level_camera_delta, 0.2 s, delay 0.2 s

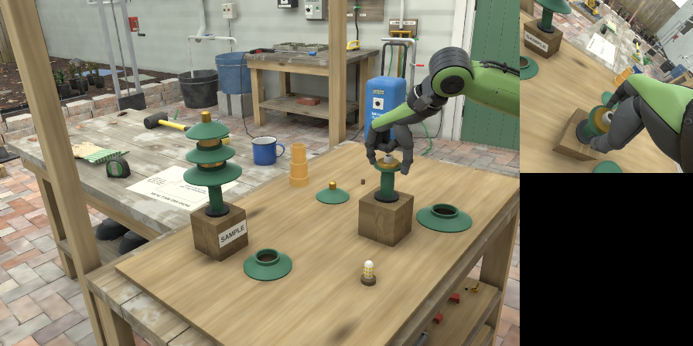R 240 364 839, 1 100 0, -67 0 74, 41, tips 17 8 124, 14 84 125, 6 44 76, -10 40 68. Base. Camera 546, -3 40 92, 100 7 0

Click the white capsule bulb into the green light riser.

R500480500500504500503t499502500i501500500m500499499r500500498
